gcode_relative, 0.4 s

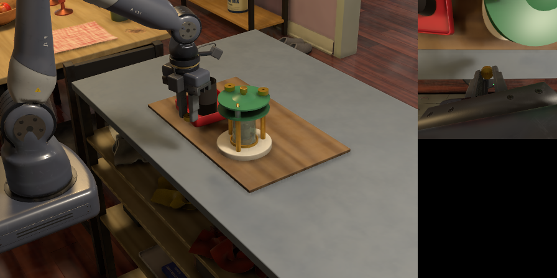R 414 -77 115, 0 0 -100, 29 -96 0, 23. Base. Camera -214 -1224 842, 44 73 -52, 85 -53 -4

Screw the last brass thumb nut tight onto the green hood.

G91 G1 X17.5 Y-18.8 Z35.2 A0.2 B0.1 C16.3 S0.2
